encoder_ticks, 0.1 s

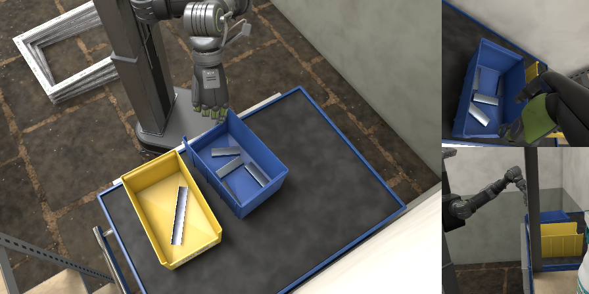R joints 97 -13 -121 104 -93 91 155, 352 -463 199, -4 10 -99, 35 -93 -11, 28, tips 16 21 113, 17 79 113, 7 50 70, -12 46 64, -26 43 58. Torso joints 783. Camera 473 -899 908, -12 43 -90, 97 24 -1
3151,1900,668,3235,994,3088,3817,28,16,21,113,17,79,113,7,50,70,-12,46,64,-26,43,58,783

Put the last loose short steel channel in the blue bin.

3166,1873,634,3273,956,3117,3791,28,16,21,113,17,79,113,7,50,70,-12,46,64,-26,43,58,783
